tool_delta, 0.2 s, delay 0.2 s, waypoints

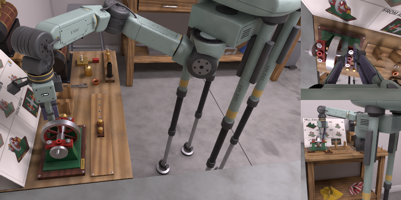R -248 551 530, 1 100 0, -39 0 92, 13. Base. Camera 666, 6 65 76, 100 -9 0

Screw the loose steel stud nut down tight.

R501500499500500483504 B500500500
